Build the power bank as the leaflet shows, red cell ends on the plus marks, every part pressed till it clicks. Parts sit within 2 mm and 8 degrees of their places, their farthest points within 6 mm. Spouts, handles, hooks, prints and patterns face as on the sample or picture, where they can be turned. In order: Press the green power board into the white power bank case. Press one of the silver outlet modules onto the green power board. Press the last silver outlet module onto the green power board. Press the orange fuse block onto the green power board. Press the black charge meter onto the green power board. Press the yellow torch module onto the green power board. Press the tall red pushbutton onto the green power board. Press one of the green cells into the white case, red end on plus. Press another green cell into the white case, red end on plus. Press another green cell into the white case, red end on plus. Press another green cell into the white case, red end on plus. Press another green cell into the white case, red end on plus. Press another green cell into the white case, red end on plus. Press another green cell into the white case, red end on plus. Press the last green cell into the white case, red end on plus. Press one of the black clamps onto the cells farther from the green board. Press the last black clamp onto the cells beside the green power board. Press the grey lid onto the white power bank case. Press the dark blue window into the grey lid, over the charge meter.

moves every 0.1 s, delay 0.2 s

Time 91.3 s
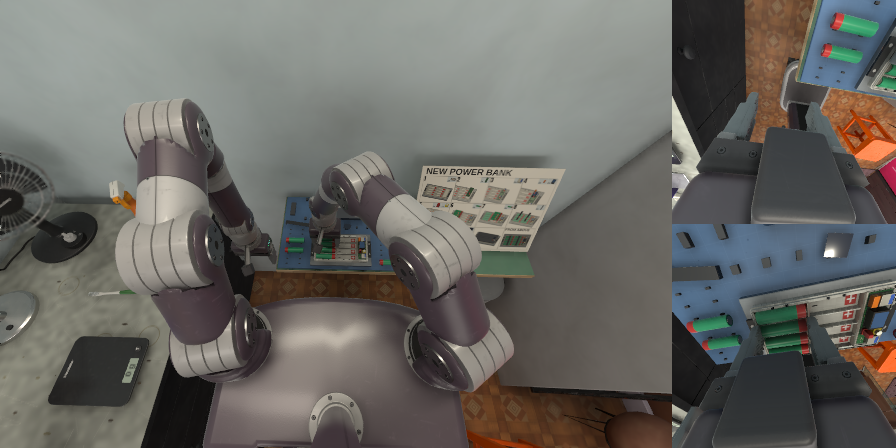C560 R492704352500600500600500499064e511587322 L443690331500600501600500499070e444563323

R501499498500500500510
R501499499501500500506
R501499499
hold
R501499499
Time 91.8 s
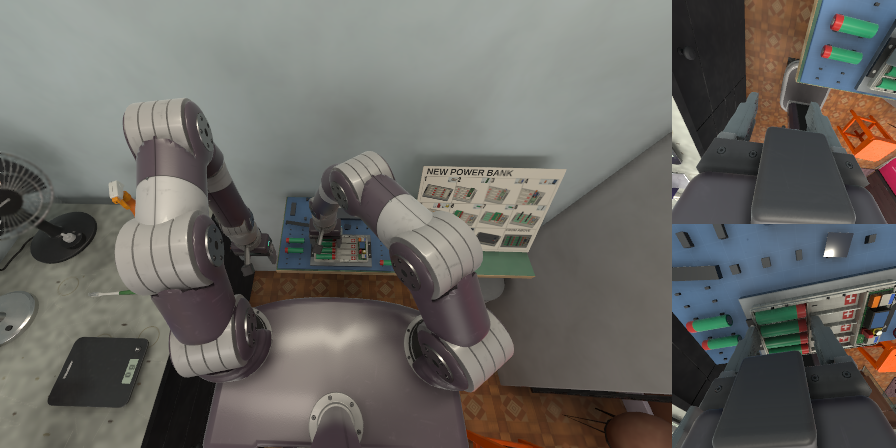C560 R492704351500600501600500499070e511586321 L443690330500600501600500499070e444563322

R502496499500501500500
R504493498500502500500
R512489495500509500500
R522486493500518500460
R537489489500530500460
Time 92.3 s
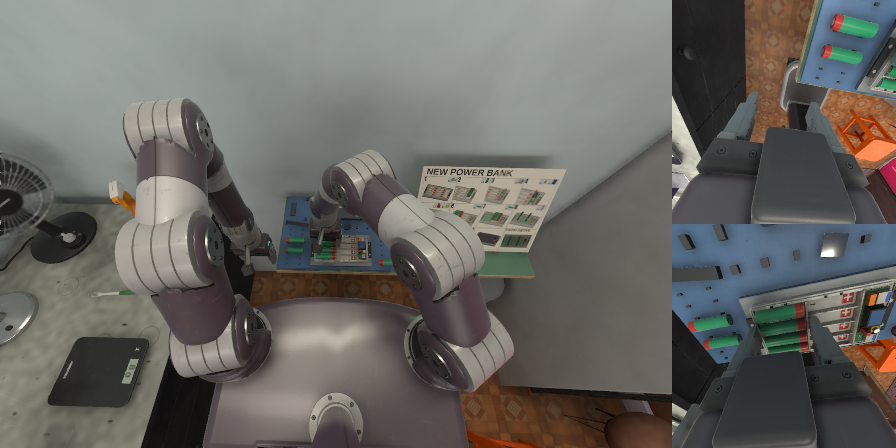C560 R493702351500600501600500497070e512585320 L443690330500600501600500499070e444563322

R549495485500541500462
R556498483500547500500
R559499483500549500500
R559499482500550500500
R558500482499549500500
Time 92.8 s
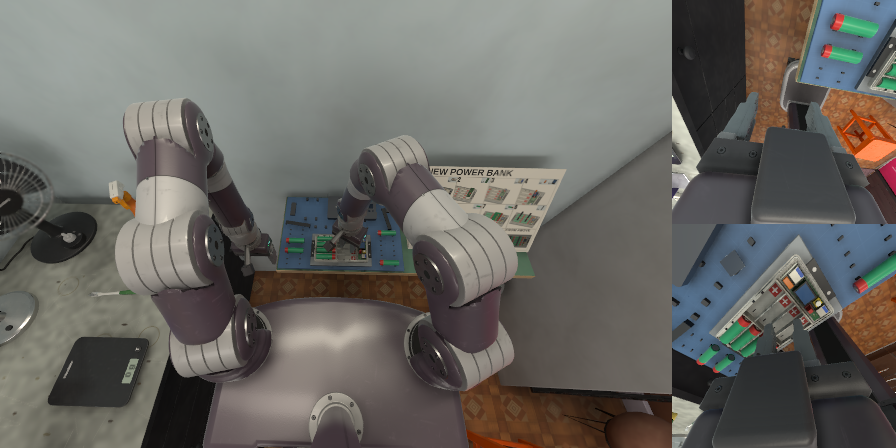C560 R513698345499600501580501440027e524576320 L443690330500600501600500499070e444563323

R552501484499543499500e536498498
R543503487500536499500
R528509491500524499500e515501498 Le499499505
R515514495500512499500e510512507 Le499499506
R506514498
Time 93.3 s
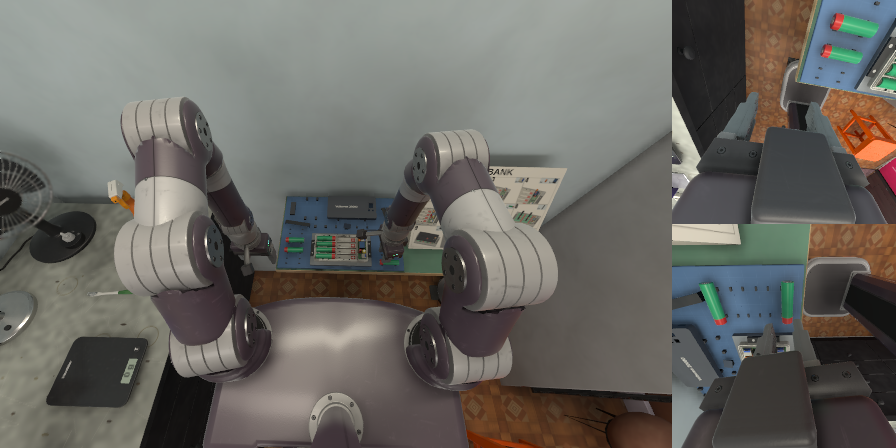C560 R542698337499600501510501400027e543573320 L442689330500600501600500499070e444562322

R502509499500501500500
R500503499
hold
hold
hold
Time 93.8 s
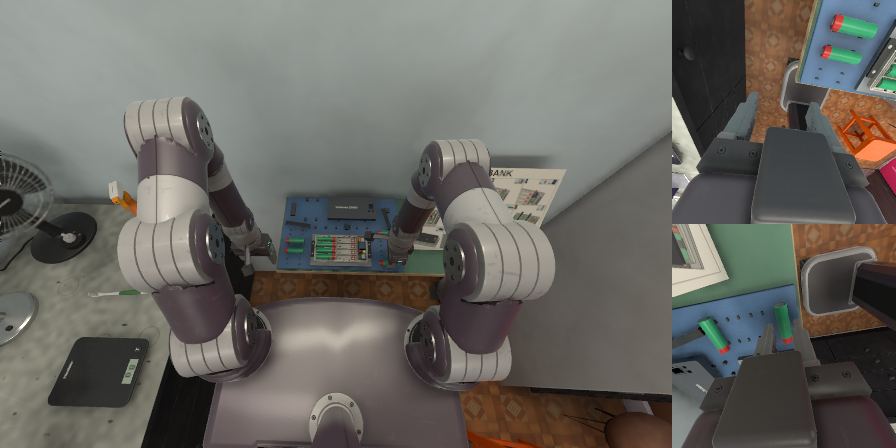C560 R546705336500600500498500400027e546579322 L442690330500600501600500499070e444563323

R500503500
R500507500
R500509500e499509501
R499509500e499509500
R500505499e499507498 Le500500502
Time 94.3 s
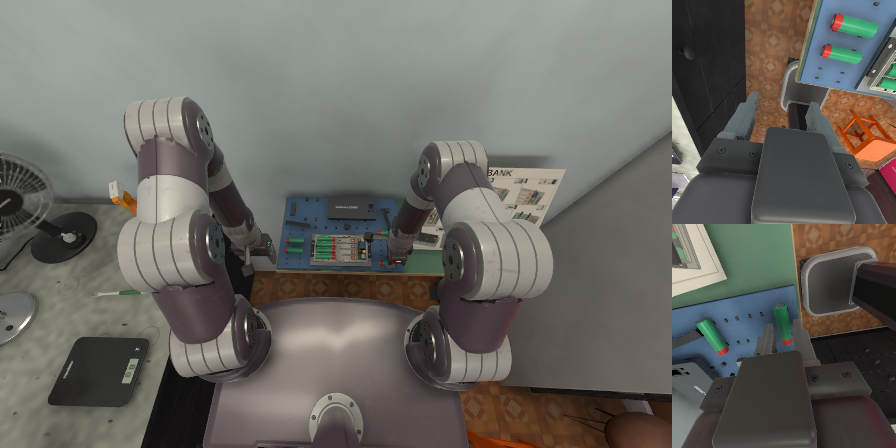C560 R546706336500600501498501400027e546580323 L442690330500600501600500499070e444563323

R500501499500500500489
hold
hold
hold
R500500499501500500491
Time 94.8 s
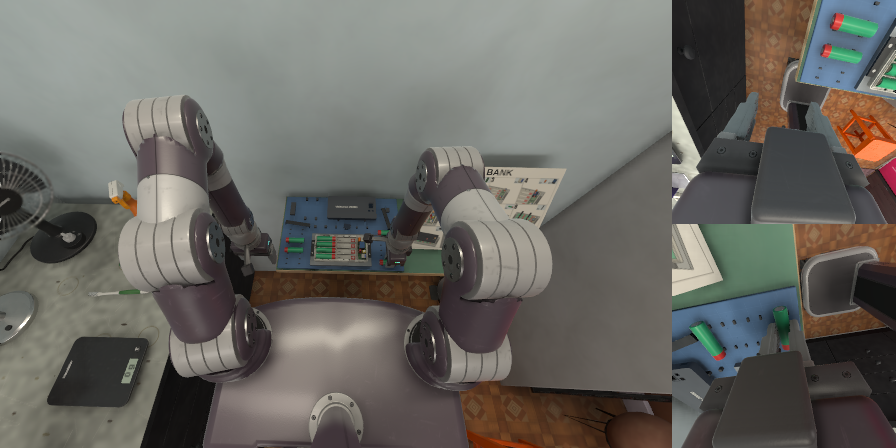C560 R545708337500600500498500400017e546583323 L442689330500600501600500499070e444563324

R500497499
R499492500500498500500
R496481501500491500500
R493473501500482500500
R488474502500470500500
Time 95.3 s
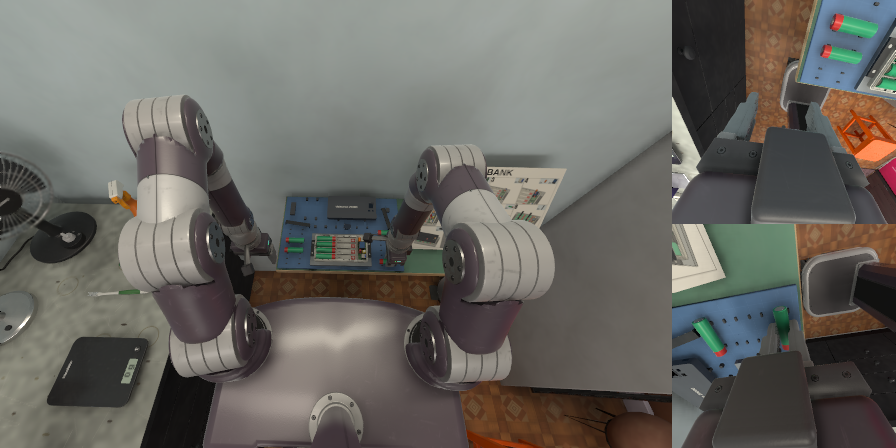C560 R545706337500600501501501400016e546581322 L442689330500600501600500499070e444563323

R483481503500458499500
R481490503499452500500
R480496505499450500500
R480499505500450500500
R480500505500449501500
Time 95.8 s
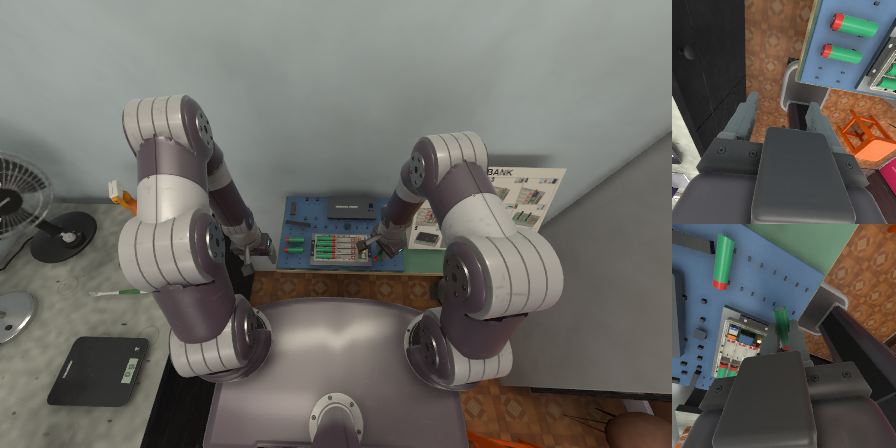C560 R537696339500600500566500425016e541572318 L443689330500600501600500499070e444563324

R480500503500449501500
R480499504500449500500
R480499504500449500500
R480499504500449500500
R480499504500450500500
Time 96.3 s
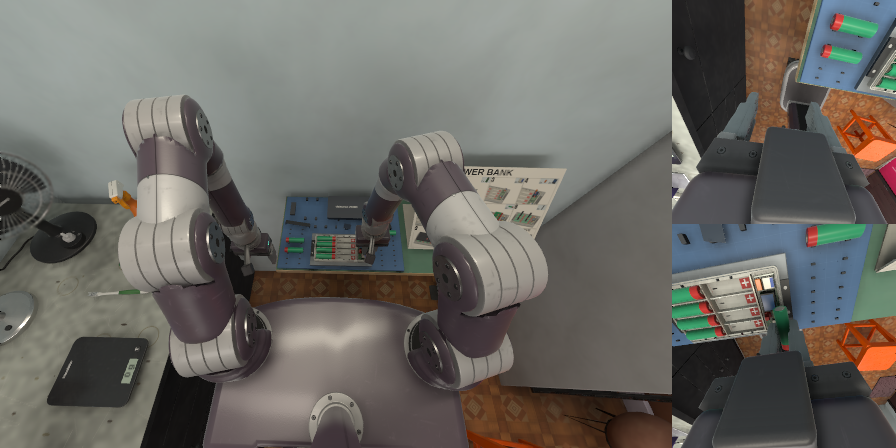C560 R525696342501600501599499512016e533573318 L442689330500600501600500499070e444563323

R481500504500450501500
R481499504500449501500
R481499504500450500500
R483500504500456500500
R486502502500464500500
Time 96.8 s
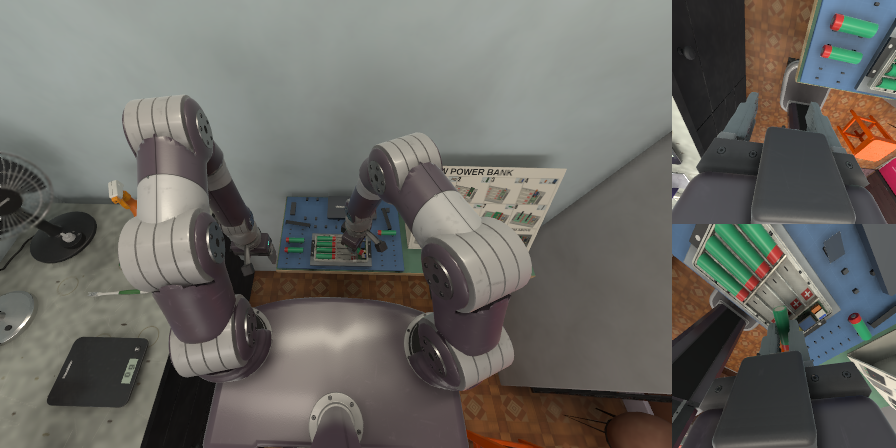C560 R513696344500600501539499592016e524575318 L443689330500600501600500499070e444563323

R491508501500477501500
R496513500500489501500
R500511500501496500500
R501507500501499500500
R501504499
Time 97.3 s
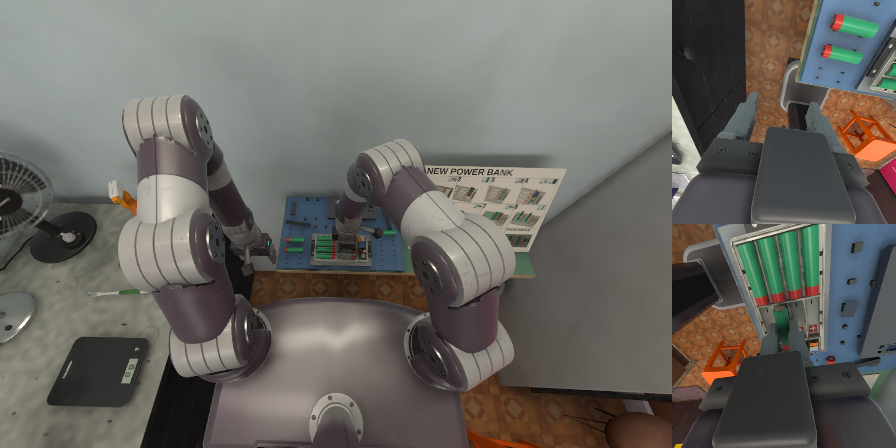C560 R509700345500600500502500600016e521579320 L443689330500600501600500499070e444563323

hold
hold
hold
R500500499
R500501499
R500502499
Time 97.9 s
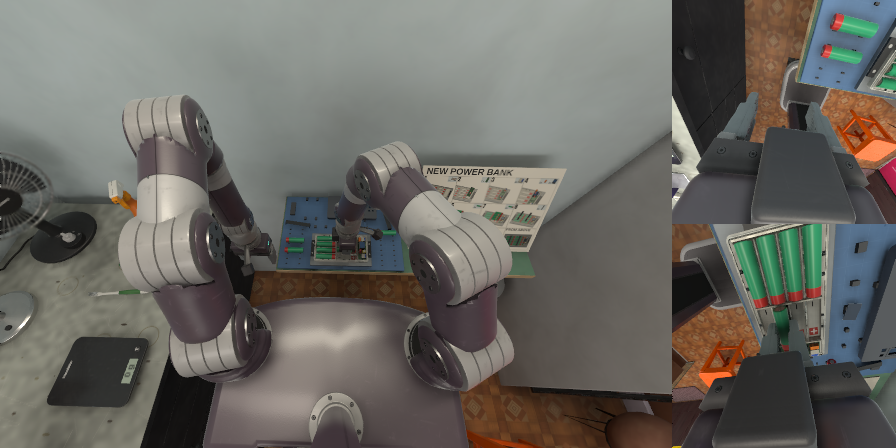C560 R509702345500600501502499600016e521580320 L443689330500600501600500499070e444563323

R499503499
R499504499
hold
R499503500500500500510
R499501500500500500506
